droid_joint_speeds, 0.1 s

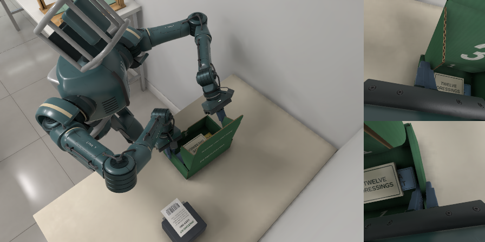R joints 104 20 -111 120 81 -80 129, 373 -64 55, 24 -15 -96, -47 -88 2, 9. L joints 98 47 -98 113 65 -56 49, 535 114 143, 58 -30 -76, -46 -89 0, 0. Torso joints 364. Base. Camera 592 -534 1046, -20 53 -82, 92 39 3

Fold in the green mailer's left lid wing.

[0.00, 0.00, 0.00, 0.01, 0.00, 0.00, 0.01, 1.00, -0.07, -0.36, 0.04, -0.22, -0.09, -0.06, 0.16, 1.00, 0.000, 0.000, 0.000, 0.00]
